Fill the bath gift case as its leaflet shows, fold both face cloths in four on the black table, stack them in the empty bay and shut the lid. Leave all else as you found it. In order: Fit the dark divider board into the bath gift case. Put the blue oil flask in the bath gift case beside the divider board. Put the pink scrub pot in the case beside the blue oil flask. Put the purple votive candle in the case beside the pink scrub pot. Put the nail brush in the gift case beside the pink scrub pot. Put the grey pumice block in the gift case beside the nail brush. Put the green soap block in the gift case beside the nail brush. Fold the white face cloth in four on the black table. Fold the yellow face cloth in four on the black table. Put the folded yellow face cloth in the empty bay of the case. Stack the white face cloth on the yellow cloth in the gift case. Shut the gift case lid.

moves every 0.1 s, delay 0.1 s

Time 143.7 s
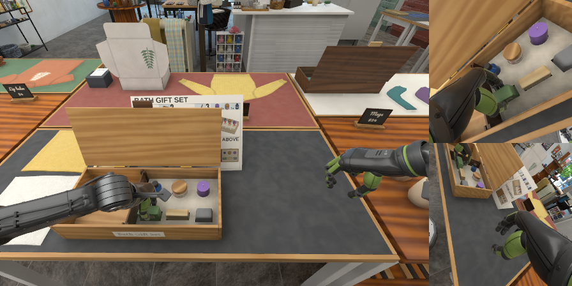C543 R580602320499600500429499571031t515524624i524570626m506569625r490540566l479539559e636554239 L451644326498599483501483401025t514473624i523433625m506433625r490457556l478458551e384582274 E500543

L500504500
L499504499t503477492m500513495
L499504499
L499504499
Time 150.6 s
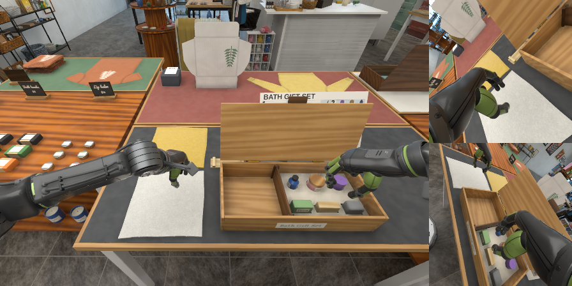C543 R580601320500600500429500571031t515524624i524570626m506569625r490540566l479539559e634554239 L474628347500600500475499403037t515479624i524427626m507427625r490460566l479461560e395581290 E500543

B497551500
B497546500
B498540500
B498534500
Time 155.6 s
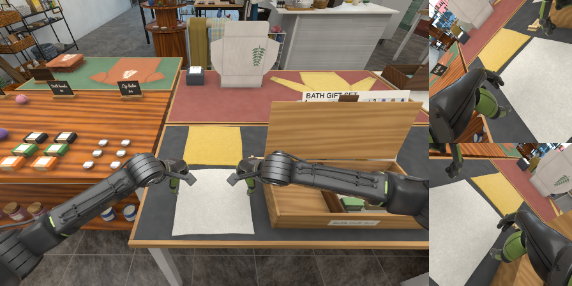C543 R528638347500600500474500596050t515514624i524580626m506579625r490540566l479539559e605578293 L473638348500600500474500403050t515485625i524421626m507421625r490460566l479461560e406605278 E500543

L500499499
hold
hold
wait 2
Re498511497
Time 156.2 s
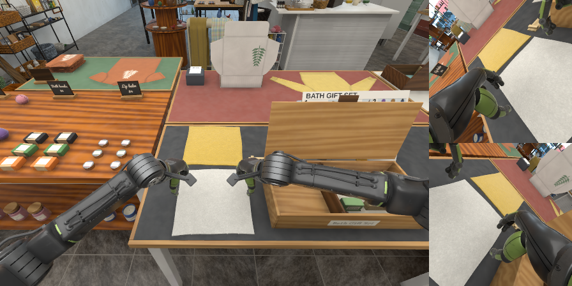C543 R528638348500600500474500596050t515514624i524580626m506579625r490540566l479539559e605578293 L472638348500600500474500403050t515485625i524421626m507421625r490460566l479461560e408607277 E500543

Re497521493
Re496527490
Re494528489
Re492528488
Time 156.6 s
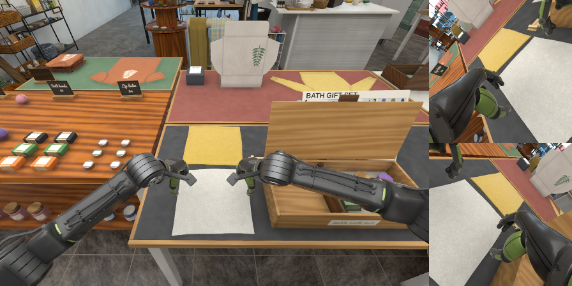C543 R528638347500600500474500596050t515514624i524580626m506579625r490540566l479539559e604588289 L472638348500600500474500403050t515486625i524421626m507421625r490460566l479461560e408607277 E500543

Re490528488
R500499500501501499500e489527488
Re487527488
Re485527487
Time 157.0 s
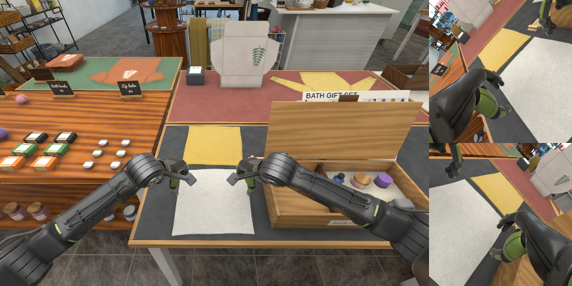C543 R528638348500600500474500597050t515514624i524580626m506579625r490540566l479539559e599600283 L472638348500600500474500403050t515485625i524421626m507421625r490460566l479461560e408607277 E500543

Re487521490
R500499499
hold
hold
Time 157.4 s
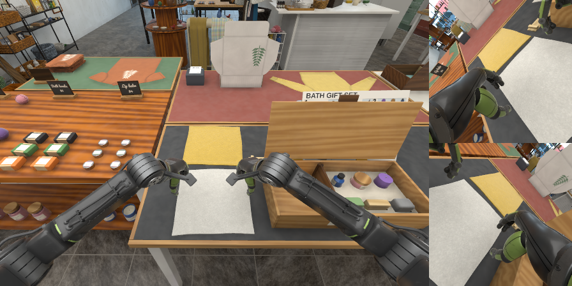C543 R528638348500600500474500597050t515514624i524580626m506579625r490540566l479539559e596605281 L473638348500600500474500403050t515485625i524421626m507421625r490460566l479461560e408607277 E500543

R500505499 L500504499
R500512499 L500511499
R500521498 L501521499
R500527499 L501527499
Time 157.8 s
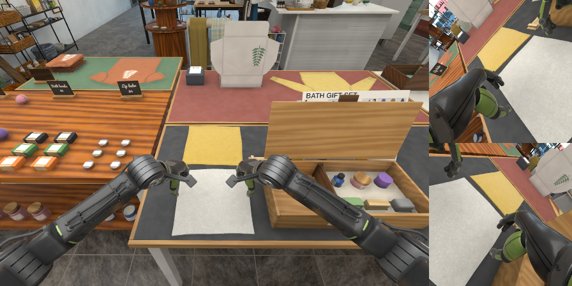C543 R528642348500600500474500597050t515514624i524580626m506579625r490540566l479539559e596607279 L473642348500600500474500403050t515486625i524421626m507421625r490460566l479461560e408609276 E500543

R500527499 L501527499
R500521499 L500522499
R500515498 L500515499
R500509499 L500508499
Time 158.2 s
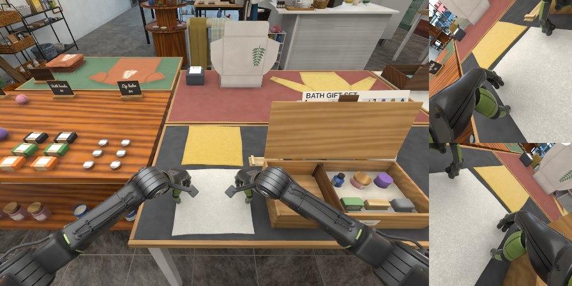C543 R528653347501600500474500597050t515514624i524580626m506579625r490540566l479539559e595610276 L473653348500600500474500403050t515486625i524421626m507421625r490460566l479461560e410612273 E500543

R500503499 L500503499
hold
L500499499
hold
hold
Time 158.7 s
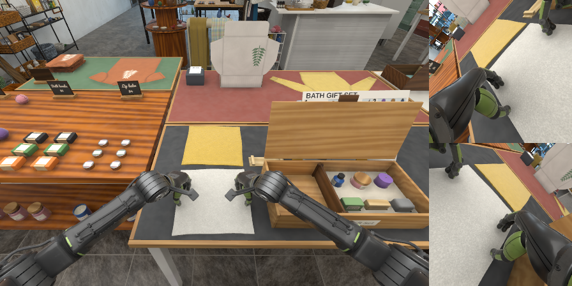C543 R528654347500600500474500597050t515514624i524580626m506579625r490540566l479539559e594610276 L473654348500600500474500403050t515486625i524421626m507421625r490460566l479461560e410612272 E500543

R500500499 L500500499
R500502499 L500501499
R500503499 L500502499
R500502499 L500502499
R500502499500499501500 L500503499
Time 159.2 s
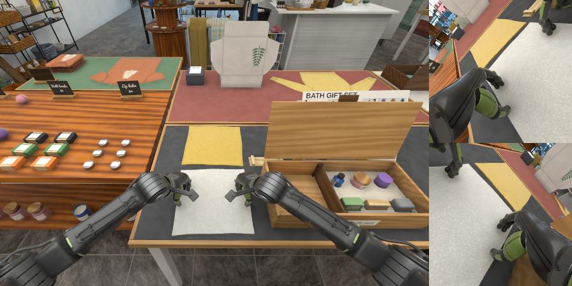C543 R528655347500600500474500597050t515514624i524580626m506579625r490540566l479539559e594611276 L473655348500600500474500403050t515486625i524421626m507421625r490460566l479461560e410612272 E500543

R500503499 L500503499
R500502499500500500500
hold
Ri499499500 L500503499
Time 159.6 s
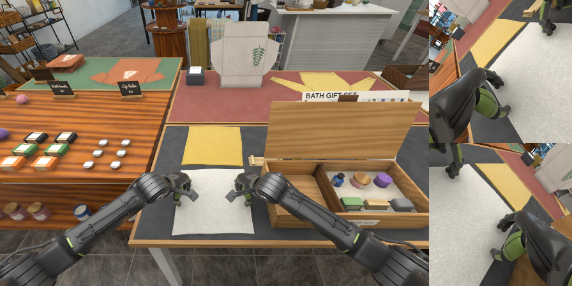C543 R528656348500600500474500596051t515514624i524579626m506579625r490540566l479539559e594611276 L473655348500600501474501403050t515486625i524421626m507421625r490460566l479461560e410613273 E500543

R500502499
Lt500500499m499499500
hold
Rt500505500i500495500m500495500 Lt500495500i500505500m500504500
hold
Ri500495500m500495500 Li500505500
Rt500505500i500495500m500495500 L500503499499500501500i500506500m500505500
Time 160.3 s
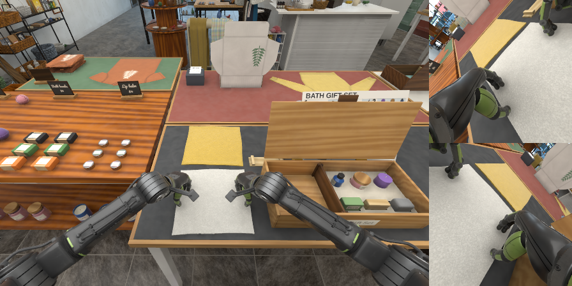C543 R528656348500600500474500596046t515515624i523575626m506576625r490540566l479539559e594611276 L473655348500600501474501403047t514486625i524424626m506424625r490460566l479461560e410613273 E500543

R500503499i500495500m500495500 L500503499i500506500m500505500
Rt501505500i500494500m500495500 Lt501495500i500506500m500505500
Rt501501500i500494500m500495500 L499502498t501494500i500507500m500505500
R501502499i500494500m500495500 Li500507500m500505500
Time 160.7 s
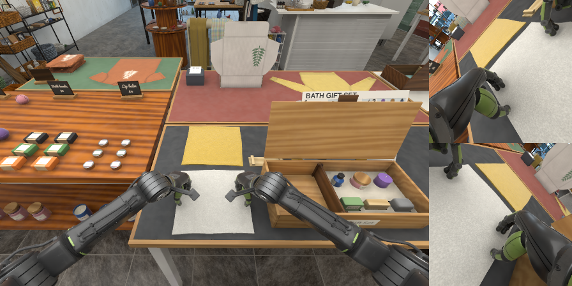C543 R528656348500600500474500596042t514514625i524570626m506571625r490540566l479539559e594611276 L473655348500600500474500403040t515484625i524429626m506428625r490460566l479461560e411613273 E500543

Ri500493500m500495500 L499503498t500494500i500508499m500505500
Ri500493500m500495500 Lt500494500i499508499m500505500
Ri500492499m500494500 Lt500493500i499508499m500505500
R501503498i500492499m500494500 Li499507500m500505500
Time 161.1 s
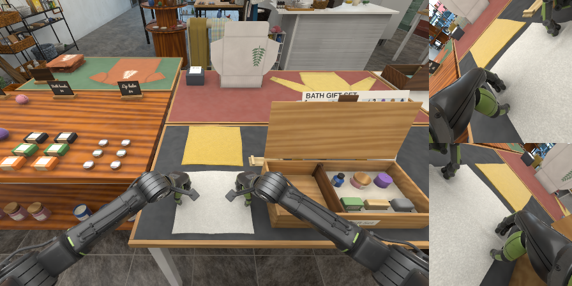C543 R528656348500600500474500596037t515513625i524564626m506566626r490540566l479539559e594611276 L473655348500600500474500403031t515481625i524436626m507433626r490460566l479461560e411613273 E500543

Ri500492499m500494500 Lt500492500i500506500m500506500
Ri500493500m500494500 Lt501497499i500507499m500506499
Ri499493500m500494500 Li500508499m500506499
Ri499492499m500494499 Li499507499m499506499
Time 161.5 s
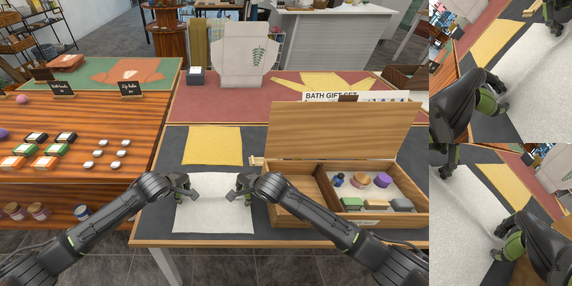C543 R528656348500600501474499596031t515513625i524557627m507560626r490540566l479539559e594611276 L473655348500600500474500403023t515478625i524442626m507439625r490460566l479461560e411612273 E500543

Ri499491499m500493500 Li499507500
Ri499491498m500494500 Li499507499m500505500
Rm500494500 Lt500498500i499508498m500504500
Rm499493499 Li499508498m500504500
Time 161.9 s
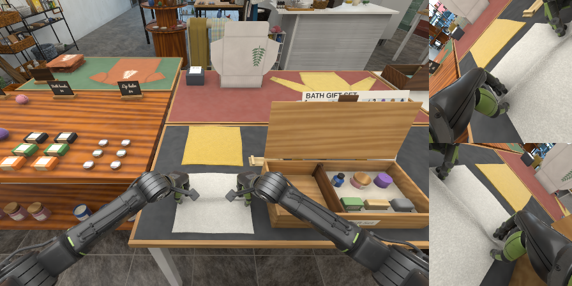C543 R528656348500600501474499596024t515513625i524549625m507554626r490540566l479539559e594611276 L473655348500600500474500403018t515478624i524447626m506444625r490460566l479461560e411613273 E500543

Ri500497499m499493499 Lm500505500
Rt501514499i499497499m499495498 L499503498m500505500
Rt502528495i497490496m499490494r500501498l500501498 Lm500505500
Rt504541488i494485492m498484490r500500497l500500497 Lm500506500
